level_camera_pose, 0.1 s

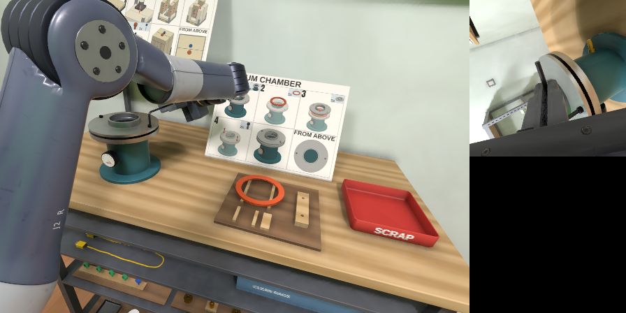R -176 214 645, -81 45 38, 41 89 -19, 4. Base. Camera 405, 4 48 88, 100 -8 0
R456554411419545538541589481004 B500500500

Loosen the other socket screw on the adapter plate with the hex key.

R456552411419545539541590481000
